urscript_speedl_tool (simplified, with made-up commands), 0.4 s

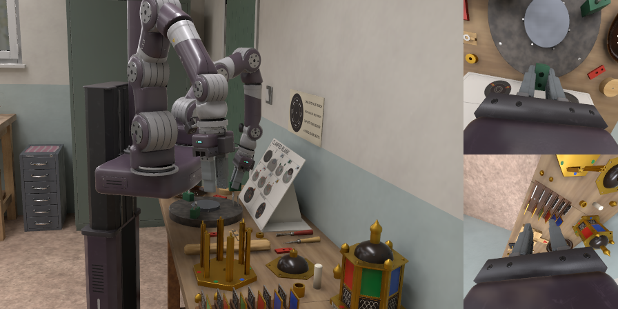R -28 317 1099, 8 99 -7, 63 0 78, 34. L 26 531 1855, -29 95 -6, -22 0 98, 24. Base. Camera 1470, 1 22 98, 100 -3 0

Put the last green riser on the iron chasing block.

right: speedl(in_tool([0.000, 0.000, 0.000, 0.00, 0.00, 0.00]), a=5)
right: rq_move(163)
left: speedl(in_tool([-0.009, -0.002, 0.033, 0.00, 0.00, 0.00]), a=5)
left: rq_move(255)
set_base([0.000, 0.000, 0.000])
